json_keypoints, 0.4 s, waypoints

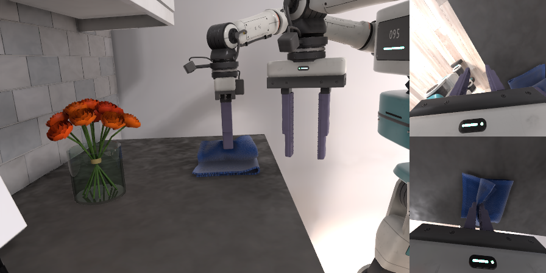R 547 26 68, -1 0 -100, 0 -100 0, 9. L 400 232 102, 0 0 -100, 93 -38 0, 46. Camera 530 831 276, 9 -97 -23, -100 -8 -6
{"right": {"points": [547.6, 26.0, 188.0, 546.9, 40.8, 68.0, 546.9, 11.6, 67.9]}, "left": {"points": [400.3, 232.1, 221.7, 430.8, 219.4, 101.6, 369.3, 244.4, 101.8]}}

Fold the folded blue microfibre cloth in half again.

{"right": {"points": [546.9, 36.2, 153.3, 546.8, 49.4, 33.3, 546.8, 23.7, 33.3]}, "left": {"points": [399.4, 231.6, 221.6, 430.8, 219.6, 101.7, 369.1, 244.2, 101.5]}}
